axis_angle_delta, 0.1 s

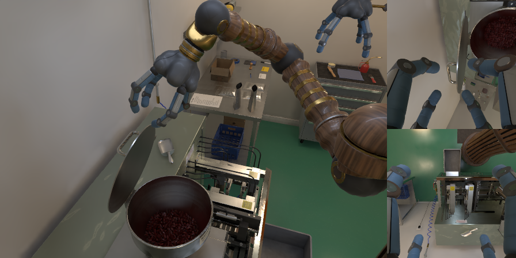R 535 -171 602, 0 0 -100, 0 100 0, 195, tips 0 -110 179, 109 0 179, 0 109 179, -109 0 179. L 461 645 574, 11 58 -81, 4 -82 -58, 80, tips 0 55 179, 45 0 179, 0 -45 179, -45 0 179. Camera -136 817 979, 71 -36 -61, -45 -89 0

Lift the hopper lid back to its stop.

right position: 0.0 -0.1 0.0; rotation: 0.57 -0.81 -0.13 0.1
left position: 0.0 -0.1 0.0; rotation: 0.34 0.15 -0.93 0.1; gripper: 6.2; thumb: 0.0 -1.3 0.0; index: -0.6 0.0 0.0; middle: 0.0 0.6 0.0; ring: 0.6 0.0 0.0
